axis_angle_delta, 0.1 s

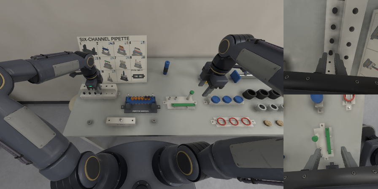R 341 -332 977, 1 0 -100, -100 9 -1, 50. L 480 211 855, 0 0 -100, 100 -9 0, 17. Base. Head -6 55. Camera 44 -7 1407, 56 -6 -82, -10 -100 0

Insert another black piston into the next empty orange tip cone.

right position: 0.0 0.0 0.0
left position: 0.0 0.0 -2.2; rotation: 0.61 -0.77 0.17 0.3
base: 0.0 0.0 0.0
head: 0.1 0.0
